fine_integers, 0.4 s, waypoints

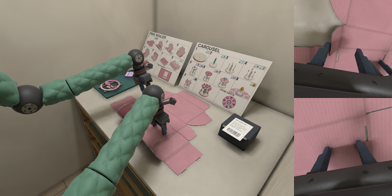R 793 31 16, 17 0 -98, 1 -100 0, 60. L 874 227 75, 11 -30 -95, -2 -95 30, 60. Base. Camera 429 -379 589, 48 66 -58, 80 -60 -3
79343,3075,1616,-31275,-208,-2744,5957,87383,22709,7512,28330,-41,1593,5985,0,0,0

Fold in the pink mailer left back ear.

79289,3055,359,-31285,-208,-2722,5963,87476,17594,7467,29063,67,1515,5971,3,5,5
